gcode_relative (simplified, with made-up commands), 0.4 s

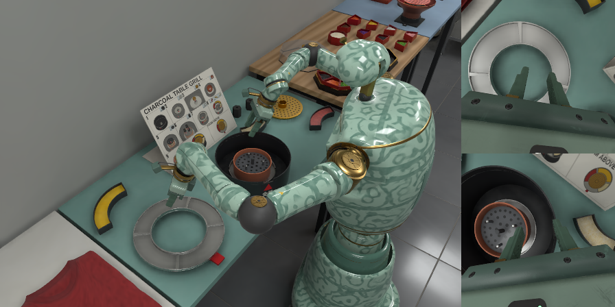R 496 -29 135, 34 26 -90, 61 -79 0, 53. L 574 411 140, 36 12 -93, 34 -94 1, 34. Base. Camera 18 1128 1130, 32 -67 -67, -90 -44 0

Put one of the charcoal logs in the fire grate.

T1 G91 G1 X48.1 Y-77.7 Z0.2 A0.0 B0.1 C-7.9 S54.5
